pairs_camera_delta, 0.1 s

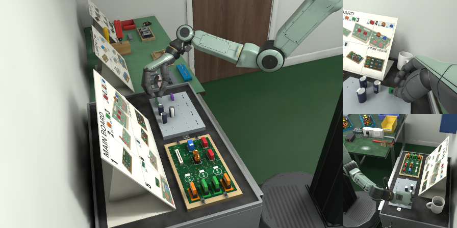R -61 -84 1187, 0 99 15, -98 3 -19, 11, tips 19 41 149, 31 71 150, 8 71 150, -13 48 80. Camera 710, -8 -79 -61

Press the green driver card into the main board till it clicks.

position x=+1 y=+9 z=+7 grip=+1 thumb thumb_x=+0 thumb_y=+0 thumb_z=+0 index index_x=+0 index_y=+0 index_z=+0 middle middle_x=+0 middle_y=+0 middle_z=+0 ring ring_x=+0 ring_y=+0 ring_z=+0
